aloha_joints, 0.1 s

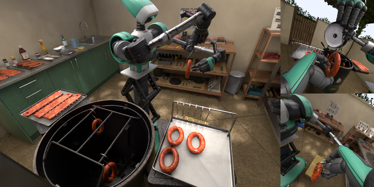R joints 103 30 -74 82 131 -91 -35, 401 -19 1310, -19 -2 -98, -19 98 1, 0, tips 13 43 124, 17 51 125, 6 46 63, -10 43 56, -22 42 51. L joints 63 37 -61 80 142 -76 -17, 416 18 1174, -75 -50 -43, -45 87 -22, 36, tips 14 -19 125, 24 -71 125, 7 -70 126, -10 -42 58, -22 -40 53. Torso joints 379. Base. Camera 695 -839 1566, -55 62 -56, 78 63 -6
[1.098, 0.645, -1.067, 1.393, 2.477, -1.323, -0.296, 0.38, 0.014, -0.019, 0.125, 0.024, -0.071, 0.125, 0.007, -0.070, 0.126, -0.010, -0.042, 0.058, -0.022, -0.040, 0.053, 1.795, 0.521, -1.289, 1.424, 2.286, -1.589, -0.619, 0.00, 0.013, 0.043, 0.124, 0.017, 0.051, 0.125, 0.006, 0.046, 0.063, -0.010, 0.043, 0.056, -0.022, 0.042, 0.051, 0.379, 0.000, 0.000, 0.000]

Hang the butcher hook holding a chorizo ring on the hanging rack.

[1.101, 0.642, -1.066, 1.387, 2.477, -1.327, -0.296, 0.36, 0.015, -0.022, 0.125, 0.024, -0.071, 0.125, 0.007, -0.072, 0.126, -0.010, -0.041, 0.065, -0.021, -0.040, 0.059, 1.795, 0.521, -1.289, 1.424, 2.286, -1.589, -0.618, 0.00, 0.016, 0.056, 0.120, 0.019, 0.039, 0.121, 0.006, 0.046, 0.063, -0.010, 0.043, 0.056, -0.021, 0.042, 0.051, 0.379, 0.000, 0.000, 0.000]
